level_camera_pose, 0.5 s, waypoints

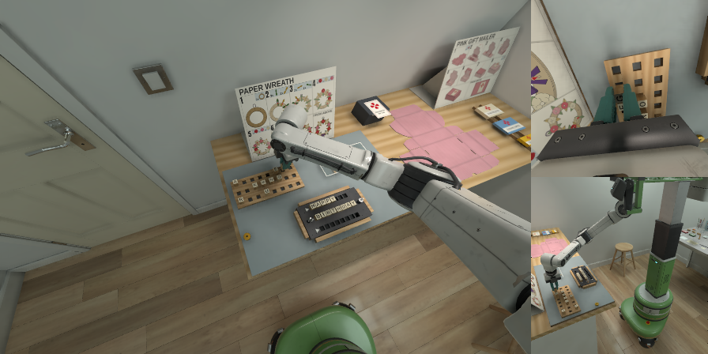R 78 595 391, 1 100 0, 34 0 -94, 17. Base. Head -20 61. Camera 669, 0 87 49, 100 0 0
R520649348501600500534500406017 B500500500 E500500

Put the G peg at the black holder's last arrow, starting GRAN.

R529635331501600500534500406010 E501500
